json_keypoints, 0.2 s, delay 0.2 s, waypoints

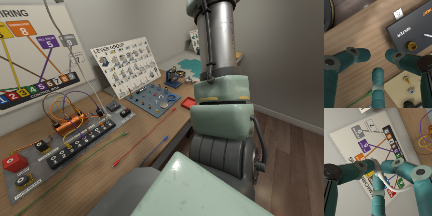R 512 -213 574, 76 -26 -60, -14 84 -53, 10, tips 0 -14 145, 10 7 145, -11 7 145. L 331 313 149, 0 29 -96, 1 96 29, 25, tips 0 20 147, 18 -10 146, -18 -10 146. Base. Head -53 42. Camera 76 -65 549, 44 -59 -68, -80 -61 0
{"right": {"points": [421.1, -182.0, 646.6, 513.9, -225.4, 582.4, 509.8, -200.1, 566.4], "thumb": [0.0, -14.1, 144.7], "index": [10.1, 7.2, 144.6], "middle": [-10.6, 7.3, 144.8]}, "left": {"points": [331.2, 278.0, 263.9, 330.8, 334.4, 155.7, 330.5, 291.8, 142.7], "thumb": [0.0, 20.1, 146.8], "index": [17.7, -10.3, 146.3], "middle": [-17.6, -9.9, 146.4]}, "base": [0.0, 0.0, 0.000], "head": [-0.921, 0.741]}

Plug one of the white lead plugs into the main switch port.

{"right": {"points": [420.5, -182.9, 646.9, 512.7, -221.8, 579.8, 509.9, -205.0, 569.3], "thumb": [1.0, -13.2, 144.4], "index": [-1.2, 5.1, 139.4], "middle": [-0.3, 5.2, 139.8]}, "left": {"points": [330.9, 278.1, 263.9, 330.6, 334.4, 155.7, 330.3, 292.0, 142.7], "index": [17.5, -10.2, 146.2], "middle": [-17.4, -9.7, 146.3]}, "base": [4.1, 3.6, -0.041], "head": [-0.910, 0.741]}
